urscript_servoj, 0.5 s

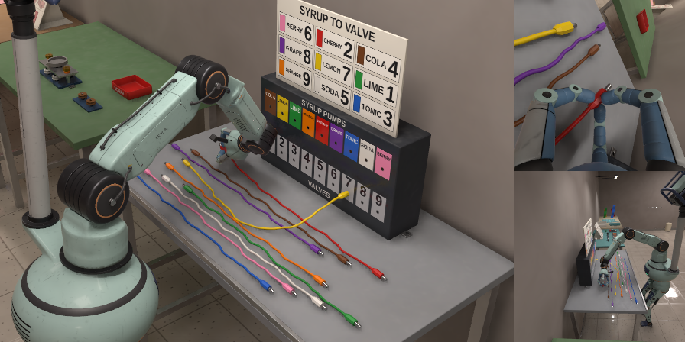R joints -12 55 85 -100 -55 101, 562 329 51, 5 84 -54, 87 22 44, 13, tips 0 -16 132, 10 6 131, -13 8 132. Torso joints 305. Base. Camera -477 -1204 1101, 52 68 -52, 79 -61 0
servoj([-0.2046, 0.9539, 1.4766, -1.7375, -0.9513, 1.7681])
rq_move(232)
set_thumb([0.000, -0.016, 0.132])
set_index([0.010, 0.006, 0.131])
set_middle([-0.013, 0.008, 0.132])
set_torso([0.305])
set_base([0.000, 0.000, 0.0000])

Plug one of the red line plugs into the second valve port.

servoj([-0.2257, 0.7932, 1.7632, -1.3083, -0.7667, 1.5913])
rq_move(255)
set_thumb([0.000, -0.009, 0.128])
set_index([0.008, 0.005, 0.130])
set_middle([-0.005, -0.001, 0.125])
set_base([0.000, 0.000, 0.0001])
